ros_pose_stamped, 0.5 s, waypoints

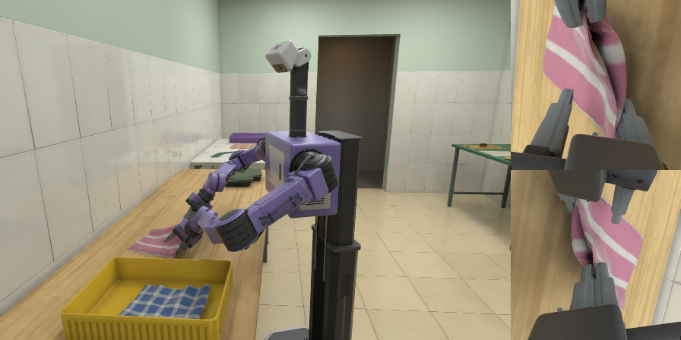R 465 -162 90, 65 16 -74, 72 18 67, 3. L 511 -88 38, 59 -49 -64, -63 23 -75, 48. Base. Camera 443 1107 616, -20 -95 -24, -98 21 -1
right_pose: {position: {x: 0.4651, y: -0.1617, z: 0.0902}, orientation: {x: 0.576, y: 0.735, z: 0.283, w: 0.221}}
right_gripper: {position: 0.0028}
left_pose: {position: {x: 0.5111, y: -0.0880, z: 0.0384}, orientation: {x: -0.474, y: 0.772, z: -0.402, w: 0.133}}
left_gripper: {position: 0.0478}
base: {forward: 0.0000, left: 0.0000, turn_left: 0.000}

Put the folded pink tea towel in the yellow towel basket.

right_gripper: {position: 0.0000}
left_pose: {position: {x: 0.5136, y: -0.0825, z: 0.0362}, orientation: {x: -0.453, y: 0.784, z: -0.399, w: 0.145}}
left_gripper: {position: 0.0448}
base: {forward: -0.0001, left: 0.0000, turn_left: 0.000}
